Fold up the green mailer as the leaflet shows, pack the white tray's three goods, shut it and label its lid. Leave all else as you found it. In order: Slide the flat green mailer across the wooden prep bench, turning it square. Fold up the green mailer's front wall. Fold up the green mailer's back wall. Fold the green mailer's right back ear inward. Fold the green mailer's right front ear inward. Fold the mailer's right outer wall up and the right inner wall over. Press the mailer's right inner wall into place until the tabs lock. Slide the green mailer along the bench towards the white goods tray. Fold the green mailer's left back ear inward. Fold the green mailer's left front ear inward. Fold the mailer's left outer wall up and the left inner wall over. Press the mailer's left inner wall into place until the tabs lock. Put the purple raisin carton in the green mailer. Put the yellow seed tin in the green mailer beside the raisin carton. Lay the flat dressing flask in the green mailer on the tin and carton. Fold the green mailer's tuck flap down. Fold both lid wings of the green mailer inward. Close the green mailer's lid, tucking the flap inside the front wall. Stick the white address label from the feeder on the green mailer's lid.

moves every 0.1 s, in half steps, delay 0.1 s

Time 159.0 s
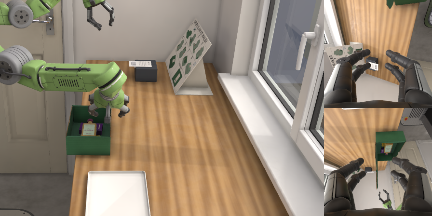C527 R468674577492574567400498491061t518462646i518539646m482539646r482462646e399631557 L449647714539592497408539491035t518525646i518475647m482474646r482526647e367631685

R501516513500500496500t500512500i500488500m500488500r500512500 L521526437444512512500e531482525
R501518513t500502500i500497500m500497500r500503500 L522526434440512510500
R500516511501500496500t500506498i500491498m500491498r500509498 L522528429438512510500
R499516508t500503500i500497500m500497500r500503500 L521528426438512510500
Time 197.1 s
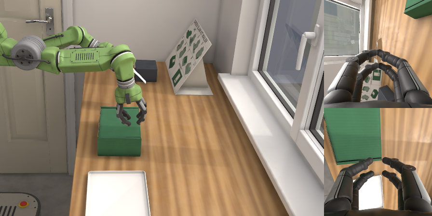C527 R488697604519597515598480506020t519482647i518518646m482518647r482482646e399638600 L474688700589544487454588489000t518503646i518492646m482496646r482507646e344679703

L483520377506492490500
L482520379508492490500
L482520379508494490500
L482520379508494490500
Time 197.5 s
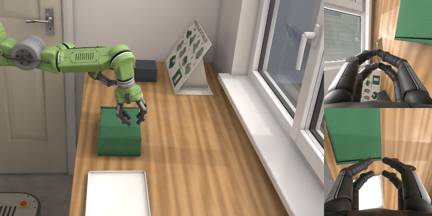C527 R488697604519597515598480506020t519482647i518518646m482518647r482482646e399638600 L471693673592539495461592492000t518503646i518492646m482496646r482507646e340680701

L482520379507492492500
L482520379507492492500
L482520379506492490500
L482518379506494490500
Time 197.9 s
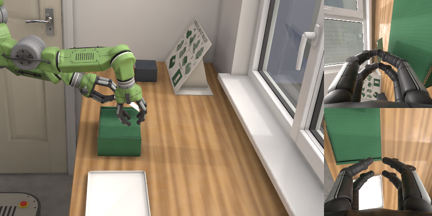C527 R488697604519597515598480506020t519482647i518518646m482518647r482482646e399638600 L467697646595532503468595495000t518503646i518492646m482496646r482507646e347680694

L483516387507494492500
L489510431
L494502478
hold
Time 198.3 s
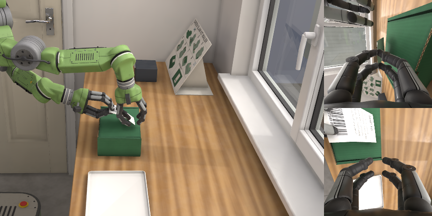C527 R488697604519597515598480506020t519482647i518518646m482518647r482482646e399638600 L465700626596527508473596498000t518503646i518492646m482496646r482507646e354678680

hold
hold
hold
L500500500
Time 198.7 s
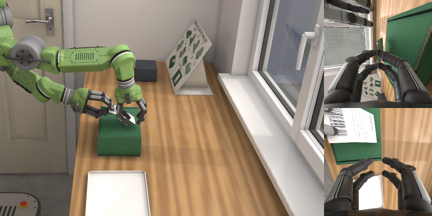C527 R488697604519597515598480506020t519482647i518518646m482518647r482482646e399638600 L465700627596528508472596498000t518503646i518492646m482496646r482507646e354678681

L501500503
hold
hold
hold
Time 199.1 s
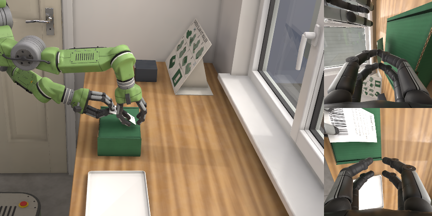C527 R488697604519597515598480506020t519482647i518518646m482518647r482482646e399638600 L465700627596528508472596498000t518503646i518492646m482496646r482507646e354678681

R498510549491502505500 L494508504502502501500
R499524594484502513500e528502554 L491518505505506504500t500491496i500516493r500485493e500502504
R498532611481502514500e537500564 L493520506506506507500e499504504
R500534601482504512500e536498560 L499518504505502509500e503502497
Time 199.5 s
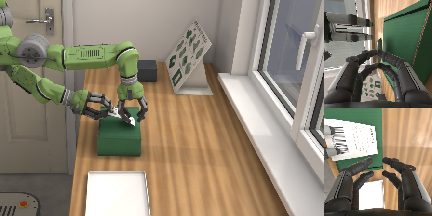C527 R488701616513599508599487506020t519482647i518518646m482518647r482482646e402638605 L464703628595530506470595501000t518504646i518492646m482495646r482507646e354678682

R498548570488502508500e526512543 L497518501503500508500e506498496
R496556537 L498514499502500505500
R495544513500500500500 L496510499500500504500
R496524500 L496504499500500504500
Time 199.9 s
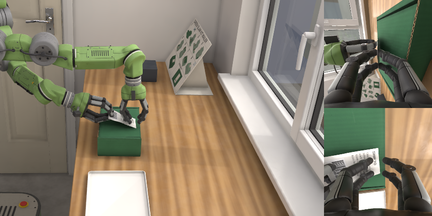C527 R488712629507600500600493505020t519482647i518518646m482518647r482482646e407640615 L464707628594534506466594503000t519504647i518492646m482495646r482507646e354678681

R496512499
R496512500 L499498502
R496514500
R496516500
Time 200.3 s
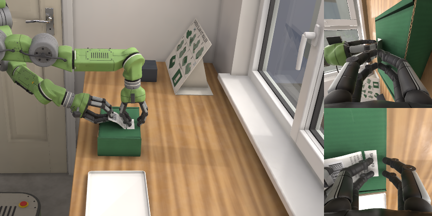C527 R488713629508600501600492505020t518482646i518518646m482518647r482482646e408641615 L464708628593536506464593504000t519504647i518493646m482495646r482507646e355678681

Rr500499501
R496516500
hold
Rr500499502
hold
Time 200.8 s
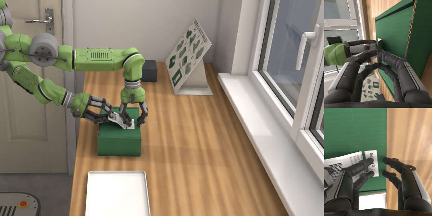C527 R488713629508600501600492505019t518483646i518518646m482518647r482483646e408640615 L464708628593536506464593504000t519504647i518493646m482495646r482507646e355678681

Rr500498502
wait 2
Rt500498501 L499498502494500500500t500495498i500508497m500507498r500493497
Rr500497502 L499496502489500500500t500501500i500501500m500501500r500499500
L499498502492500499500i500499500m500499500r500501500
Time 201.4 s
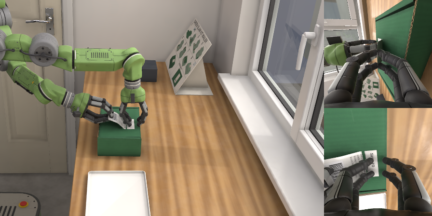C527 R488713629508600500600492505019t518483646i518518646m482518647r482483646e408640615 L464707628593536505464593501000t519505647i518493647m482495647r482507646e354678682

Rt500498502 Lt500501500i500498500m500499500r500502500
Lt500501500i500497500m500498500r500503500
L499500502t500502500i500497500m500497500r500503500
Rr500496502 Lt500511499i500492500m500492500r500510500
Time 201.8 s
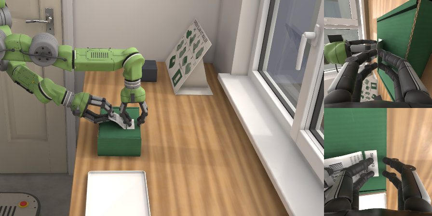C527 R488713629508600501600492505019t518483647i518518646m482518647r482483646e408640615 L464707628593536505465593499000t519507647i518490647m482493647r482509646e354678682

Lt500518499i500487500m500487500r500518500
Lt500521498i500486500m500485500r500522500
Rt500497501 Lt500517498i500491500r500520500
Li500496500r500515500
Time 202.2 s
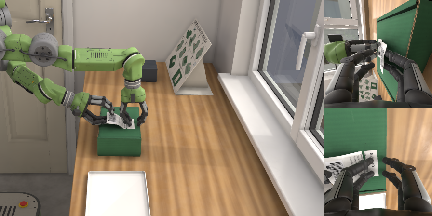C527 R488713629508600501600492505019t518482647i518518646m482518647r482483647e408640615 L464707628593535505465593499027t519523647i518480647m482482647r482522646e354678682

Rr500496502 Lt500503499i500503499m500504499r500505500
L497504501t500492500i500510498m500511498r500494500
L493506501t500486499i500515496m500516495r500487498
L491504501t500486498i500514495m500515494r500485497
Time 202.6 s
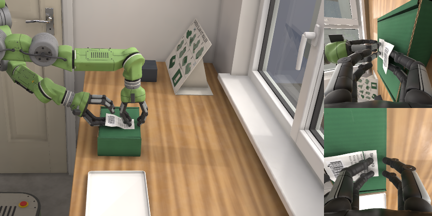C527 R488713629508600500600492505020t518482647i518518646m482518647r482482647e408640615 L464707628593535505465594499035t519530645i518479646m482481646r482528645e354678682

Rr500496502 L491500501i500510496m500511496r500486496
L491496501t500496499i500504499m500504499r500492498
Lt500499501i500499502m500499503r500497500
Lt500500501i500496503m500496503r500500501
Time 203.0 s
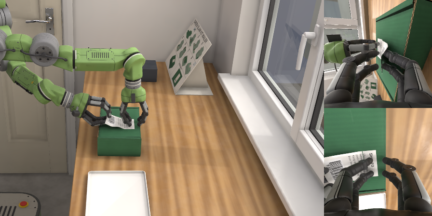C527 R488713629507600500600493505021t518481647i518518646m482518647r482481647e408640615 L463708628593535505465593499010t519519644i518493642m482495641r482517645e353679682

Li500496503m500496503
Rt500499500
R494518500 L496498500t500499500i500498501m500498501r500500499
Li500498501m500498501r500501500
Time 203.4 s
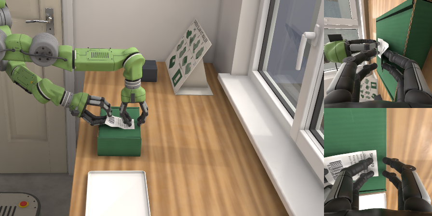C527 R488713629508600500600492505020t518482647i518518646m482518647r482482647e408640615 L463707628593535505465594499015t519520646i518489645m482491645r482519646e353679682

Rr500496502 Lm500498501
L496498499t500500501i500498501
Lt500504501i500489501m500486501r500505501
Lt500505500i500489501
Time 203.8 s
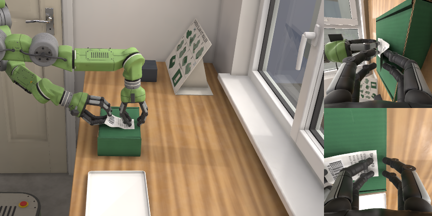C527 R488713629508600500600492505020t518482646i518518646m482518647r482482646e408640615 L462707628593535505465594499017t518520646i518487646m482490646r482519646e353679682

Lt500505500
Rt499498501
Rr500495502 Lt500500499
L499500502t500499500
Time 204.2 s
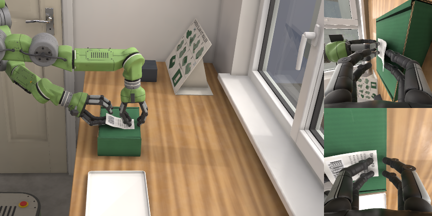C527 R488713629508600500600492505020t518482646i518518646m482518647r482482646e408640615 L462707628593535505465593499033t518525647i518477647m482477646r482524647e353679682

Rt500498502
L497500501t500499500
L494500500
L487500499
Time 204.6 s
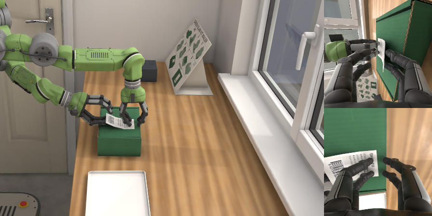C527 R488713629508600501600492505020t518482647i518518646m482518647r482482647e408640615 L462707628593536505465593499032t518524647i518476647m482476646r482524647e353679683

L485500500
L482500501
Rr500495502 L478500500499500497500
L477498499500500496500
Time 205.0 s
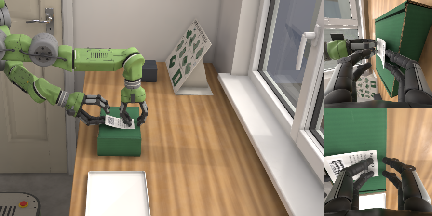C527 R488713629508600501600492505020t518482647i518518646m482518647r482482647e408640615 L458707628593536505464593499032t518524646i518476647m482476646r482524647e351679684

L475494498500500496500
L480494501500498496500
hold
Rt500497501
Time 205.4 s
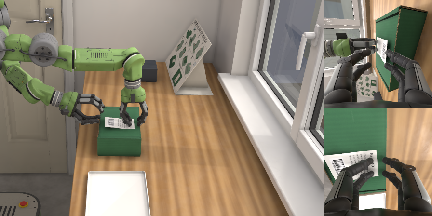C527 R488713629508600501600492505020t518482647i518518646m482518647r482482647e408640615 L453706627595532505468595498032t518524646i518476647m482476646r482524647e348680686

L500500500
hold
hold
Rr500495502
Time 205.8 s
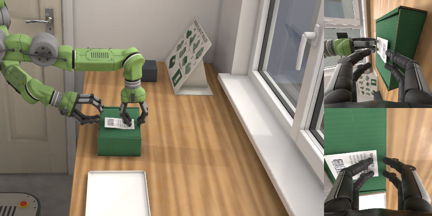C527 R488713629508600501600492505020t518482647i518518646m482518647r482482647e408640615 L453706627595532505468595498032t518524646i518476647m482476646r482524647e348680686

hold
hold
Rt501498501
hold
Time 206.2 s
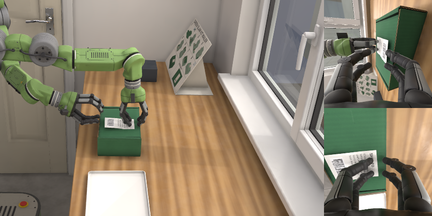C527 R488713629508600501600492505020t518482647i518518646m482518647r482482647e408640615 L453706627595532505468595498032t518524646i518476647m482476646r482524647e348680686

L500502500
hold
Rr500494501
hold
hold
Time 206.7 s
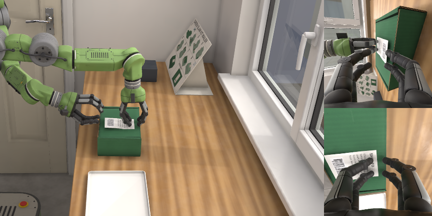C527 R488713629508600501600492505020t519482647i518518646m482518647r482482646e408640615 L453706627595532505468595498032t518524646i518476647m482476646r482524647e348680686

R488516502500496500500 L483498538t500506500i500494500m500494500r500506500
R483516504498492499500 L464496578501498503500t500511500i500489500m500489500r500511500
R477516504498494499500t500496501r500495502 L455494596501496503500t500513500i500487500m500487500r500513500
R473516502 L455494596
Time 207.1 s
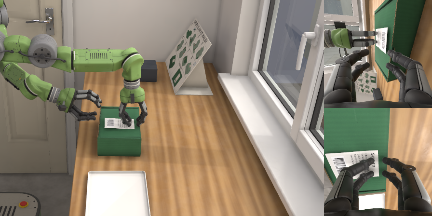C527 R487714629508600501599492509017t519485646i518518646m482518647r482482646e407641615 L448706637594534506466594498046t518531646i518470647m482469647r482530647e343682693

R470514499t500493502r500494503 L456494594500496500500
R472514495 L459494587500496500500
R474514496t500493502 L477496553500496500500
R475514497t500493502r500492503 L493500519i500499500r500501500
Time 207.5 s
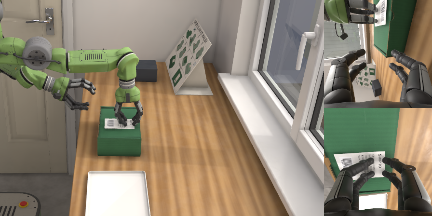C527 R483714630509600501599491509018t519484646i518518646m482518647r482484646e402644615 L439705657593535507465594497059t518538646i518463647m482463646r482537647e331681708

R476516495t500492503 L500500500
R474516494r500491503
R470516494
R469516496t500491503r500490503
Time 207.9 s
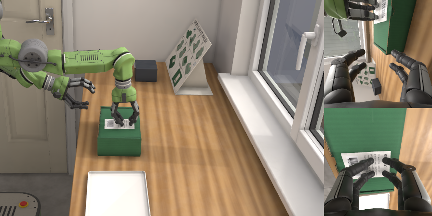C527 R479714629509600501599491509018t519484646i518518646m482518647r482484646e399646614 L439705657593535508466594497059t518538646i518462647m482463646r482538647e329681709

R471516497t500491503r500490503
R474516496t500491503r500490503
R474516496r500490503
R474516496
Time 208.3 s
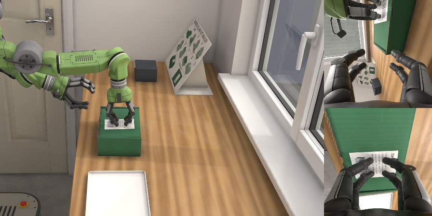C527 R474714629509600501599491509020t519482647i518518646m482518647r482482647e393648613 L439705657593534508466594497059t518538646i518462647m482463646r482538647e329681709

R472516495
R471516497
R471518497
R474518496
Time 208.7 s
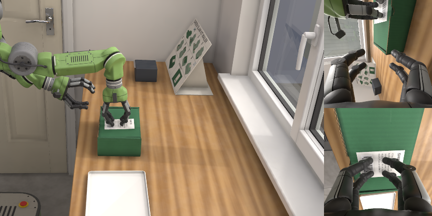C527 R471714628509600501599491509020t519482647i518518646m482518647r482482647e390649613 L439705657593534508466594497059t518538646i518462647m482463646r482538647e329681709

R475518497
R475518497
R478516496
R482516497
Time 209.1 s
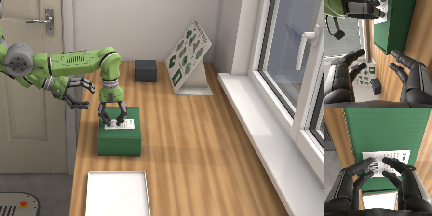C527 R467714628509600501599491509020t519482647i518518646m482518647r482482647e386650612 L439705657593534508466594497059t518538646i518462647m482463646r482538647e329681709

R486516497
R488516497t500493502
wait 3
Rt499494501
hold
hold
Rr500491502
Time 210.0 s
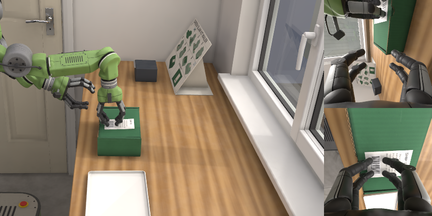C527 R467714628509600501599491509021t518481646i518518646m482518647r482482647e386651612 L439705657593534508466594497059t518538646i518462647m482463646r482538647e329681709

Rt500495502
R493512497t500492502i500504500m500504500r500487502
R493492497t500485501i500509500m500510500r500480501
R492470493t500477500i500515500m500515500r500473500
R501454477504500495500t500480499i500517500m500517500r500477499
R507450455509500493500t500493499r500493499e492496477 Le500498500
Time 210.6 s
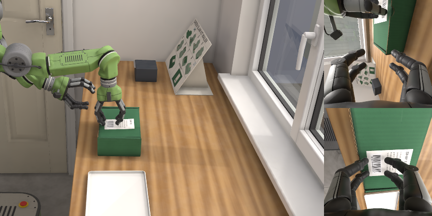C527 R466710627508600501599492509048t518464647i518528647m482528647r482462647e384649611 L440705657593535508466594497060t518538646i518462647m482463646r482538647e329681709

R509452439512500492500t500501500r500503500e495498470
R511454429513502490500e494496467
R513458425513502490500r500505500
R515458426513500490500
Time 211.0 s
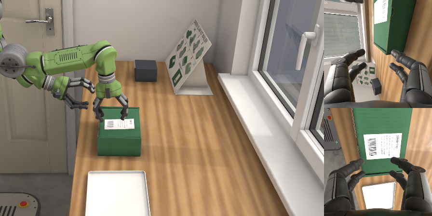C527 R469700613515598510598484507060t518461647i518537646m482537647r482460647e383648604 L439705657593535508466594497060t518538646i518462647m482463646r482538647e329681709

R512456427513500490500
R510458433512502492500
R506474459507502494500
R501490487
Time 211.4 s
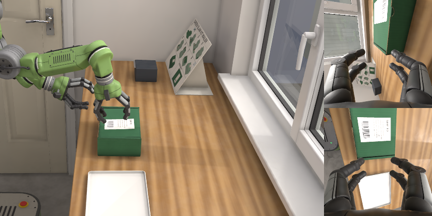C527 R472692600521596518597477505060t518462647i518538646m482537647r482462647e383646598 L439705657593535508466594497060t518538646i518462647m482463646r482538647e329681709

hold
hold
hold
hold
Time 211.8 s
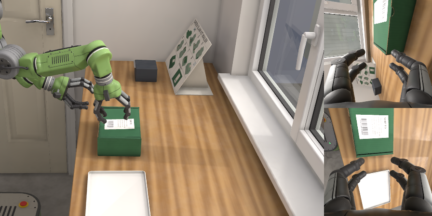C527 R472691598523596519597476505060t518462647i518538646m482537647r482462647e383646597 L439705657593535508466594497060t518538646i518462647m482463646r482538647e329681709

hold
R499498502
R499498504
hold
R497500501
hold
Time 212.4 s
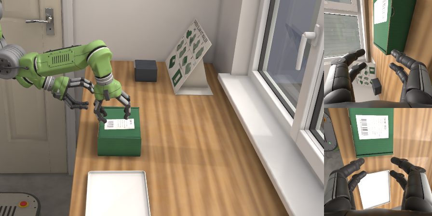C527 R472691598523596519597476505060t518462647i518538646m482537647r482462647e383646598 L439705657593535508466594497060t518538646i518462647m482463646r482538647e329681709

hold
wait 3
L506472502499500513500
L514444503498500525500
L514434501496500531500
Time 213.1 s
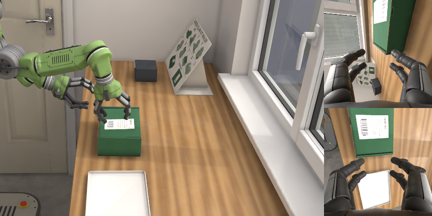C527 R472691598523596519597476505060t518462647i518538646m482537647r482462647e383646598 L440703657592538508462593497060t518538646i518462647m482463646r482538647e330680709

L514436501498500532500
L514436501498500532500
L514438501497500529500
L508460501497500518500
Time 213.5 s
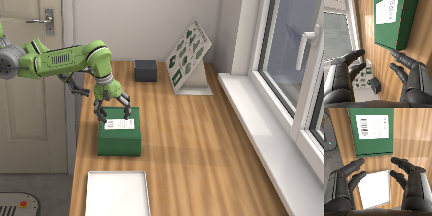C527 R472691598523596519597476505060t518462647i518538646m482537647r482462647e383646598 L443690658581558507442581495060t518538646i518462647m482462646r482538647e337677701

L502486501
Le513514490
hold
hold
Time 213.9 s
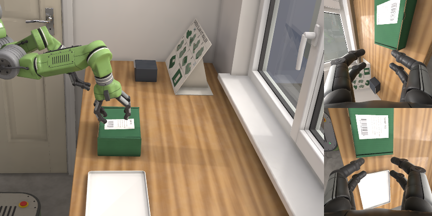C527 R472691598523596519597476505060t518462647i518538646m482537647r482462647e383646598 L444685658576564506436576494060t518538646i518462647m482462646r482538647e342677697

hold
hold
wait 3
L495498502
hold
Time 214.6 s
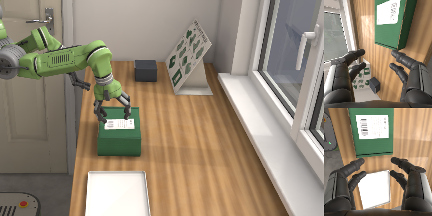C527 R472691598523596519597476505060t518462647i518538646m482537647r482462647e383646598 L444685658576565507436576494060t518538646i518462647m482462646r482538647e342677697

hold
L497498501
hold
hold
